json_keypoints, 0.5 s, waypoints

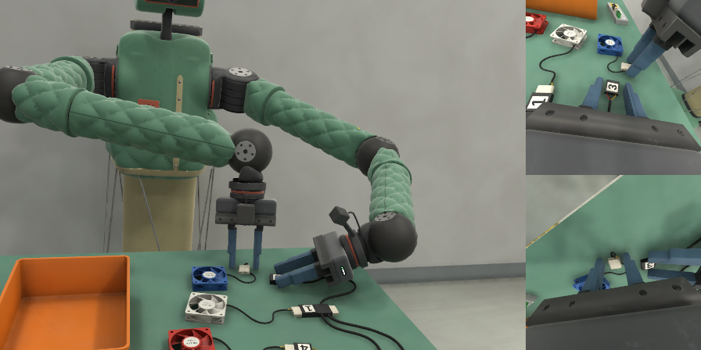R 882 169 16, 25 1 -97, 20 98 6, 33. L 928 232 15, -15 -89 -44, -99 16 0, 37. Camera 1680 14 442, -93 20 -30, 18 98 10
{"right": {"points": [851.4, 168.3, 132.0, 876.3, 143.2, 14.3, 887.0, 195.3, 17.6]}, "left": {"points": [945.5, 338.6, 68.1, 899.8, 236.9, 15.3, 956.3, 227.6, 15.4]}}

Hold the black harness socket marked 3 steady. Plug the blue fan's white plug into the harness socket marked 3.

{"right": {"points": [851.0, 168.0, 131.0, 879.9, 159.6, 14.5, 884.0, 179.5, 15.8]}, "left": {"points": [945.9, 339.0, 68.0, 918.4, 234.2, 15.3, 938.4, 230.9, 15.4]}}
